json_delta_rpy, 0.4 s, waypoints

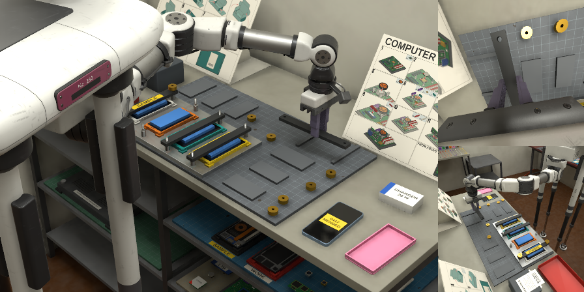R 744 -311 940, 0 0 -100, -97 24 0, 23. Base. Camera -774 -891 1929, 73 42 -54, 49 -87 -2

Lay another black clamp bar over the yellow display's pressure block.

{"arm": {"position": {"x": -13.7, "y": 141.8, "z": 11.4}, "rotation": {"roll": -0.1, "pitch": 0.2, "yaw": 27.5}, "grip": 0.15}, "base": {"forward": 0.2, "left": 0.0, "turn_left": 0.0}}
